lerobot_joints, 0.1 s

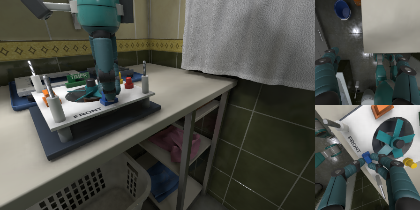R joints 100 68 -62 134 87 -93 111, 395 -148 812, 7 -1 -100, 93 -37 7, 8, tips 0 -14 145, 12 15 147, -12 8 145. L joints 76 82 -18 131 -76 111 -21, 382 269 904, 0 0 -100, 0 -100 0, 126, tips 0 75 145, 12 -74 147, -12 -74 147. Torso joints 344. Base. Head -40 26. Camera 160 -59 896, 69 -58 -44, -64 -76 0
{"right_j1.pos": 100.3, "right_j2.pos": 67.5, "right_j3.pos": -62.4, "right_j4.pos": 133.9, "right_j5.pos": 86.6, "right_j6.pos": -93.3, "right_j7.pos": 111.1, "right_grip.pos": 6, "right_thumb_x.pos": 0.0, "right_thumb_y.pos": -13.9, "right_thumb_z.pos": 145.1, "right_index_x.pos": 11.5, "right_index_y.pos": 14.6, "right_index_z.pos": 147.0, "right_middle_x.pos": -11.5, "right_middle_y.pos": 7.7, "right_middle_z.pos": 144.7, "left_j1.pos": 75.8, "left_j2.pos": 82.2, "left_j3.pos": -18.0, "left_j4.pos": 130.9, "left_j5.pos": -75.6, "left_j6.pos": 110.6, "left_j7.pos": -21.0, "left_grip.pos": 100, "left_thumb_x.pos": 0.0, "left_thumb_y.pos": 75.1, "left_thumb_z.pos": 145.4, "left_index_x.pos": 11.5, "left_index_y.pos": -74.1, "left_index_z.pos": 146.5, "left_middle_x.pos": -11.5, "left_middle_y.pos": -74.1, "left_middle_z.pos": 146.5, "t1.pos": 343.9, "forward.pos": 0.0, "left.pos": 0.0, "turn_left.pos": 0.0, "pan.pos": -40.1, "tilt.pos": 25.9}

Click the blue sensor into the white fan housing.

{"right_j1.pos": 100.3, "right_j2.pos": 67.5, "right_j3.pos": -62.5, "right_j4.pos": 133.9, "right_j5.pos": 86.6, "right_j6.pos": -93.3, "right_j7.pos": 111.1, "right_grip.pos": 14, "right_thumb_x.pos": 0.0, "right_thumb_y.pos": -17.4, "right_thumb_z.pos": 145.0, "right_index_x.pos": 11.5, "right_index_y.pos": 16.5, "right_index_z.pos": 147.0, "right_middle_x.pos": -11.5, "right_middle_y.pos": 16.2, "right_middle_z.pos": 145.7, "left_j1.pos": 75.8, "left_j2.pos": 82.2, "left_j3.pos": -18.0, "left_j4.pos": 130.9, "left_j5.pos": -75.6, "left_j6.pos": 110.6, "left_j7.pos": -21.0, "left_grip.pos": 100, "left_thumb_x.pos": 0.0, "left_thumb_y.pos": 75.1, "left_thumb_z.pos": 145.4, "left_index_x.pos": 11.5, "left_index_y.pos": -74.1, "left_index_z.pos": 146.5, "left_middle_x.pos": -11.5, "left_middle_y.pos": -74.1, "left_middle_z.pos": 146.5, "t1.pos": 343.9, "forward.pos": 0.0, "left.pos": 0.0, "turn_left.pos": 0.0, "pan.pos": -40.1, "tilt.pos": 25.9}
